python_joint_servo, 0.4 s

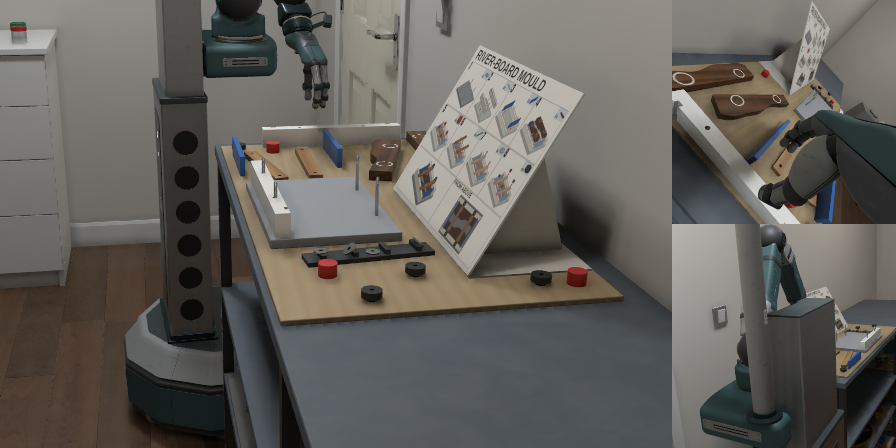R joints 83 20 120 2 1, 138 -515 984, 1 0 -100, 11 -99 0, 61, tips 15 10 124, 21 85 125, 4 87 125. Torso joints 655. Base. Camera -309 -2440 1405, 24 91 -34, 97 -25 2
arm.servo_j([1.449, 0.356, 2.099, 0.041, 0.013])
arm.gripper.move(0.061)
arm.move_thumb(0.015, 0.010, 0.124)
arm.move_index(0.021, 0.085, 0.125)
arm.move_middle(0.004, 0.087, 0.125)
torso.move(0.655)
base.move(0.000, 0.000, 0.000)

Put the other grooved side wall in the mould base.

arm.servo_j([1.411, 0.397, 2.106, -0.008, 0.041])
arm.gripper.move(0.044)
arm.move_thumb(0.015, 0.017, 0.124)
arm.move_index(0.021, 0.075, 0.125)
arm.move_middle(0.004, 0.075, 0.125)
